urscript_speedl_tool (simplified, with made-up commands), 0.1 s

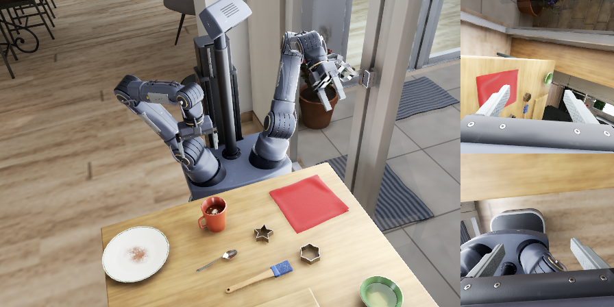R -186 915 1092, 0 100 0, -95 0 -30, 110. L 282 780 1135, 29 59 -75, 28 -80 -53, 90. Camera 1064, -5 65 76, 100 8 0

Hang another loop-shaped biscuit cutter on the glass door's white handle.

right: speedl(in_tool([0.000, 0.000, 0.000, 0.00, 0.00, 0.00]), a=5)
right: rq_move(0)
left: speedl(in_tool([-0.122, 0.080, 0.177, 0.38, -0.22, 0.48]), a=5)
left: rq_move(47)
